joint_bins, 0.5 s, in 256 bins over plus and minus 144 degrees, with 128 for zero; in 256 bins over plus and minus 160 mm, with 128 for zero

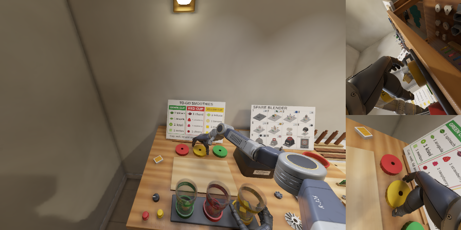R joints 19 81 -98 36 117 -49 -45, 692 -123 34, 0 0 -100, 64 77 0, 95, tips 15 -8 124, 24 101 125, 6 104 125, -10 40 66, -21 39 59. L joints -42 23 -50 81 -58 -57 -7, 358 -258 67, 98 1 -18, -1 100 0, 88, tips 15 5 125, 21 -98 125, 4 -98 125, -13 -99 122, -27 -97 106. Torso joints 608. Base. Camera 124 7 615, 86 8 -50, 9 -100 0

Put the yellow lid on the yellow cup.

127 127 129 127 128 128 127 185 131 175 119 126 106 128 128 107 126 128 128 126 129 128 126 128 128 128 128 128 128 128 233 128 128 128 128 128 128 128 128 128 128 128 128 128 128 128 128 128 128 128
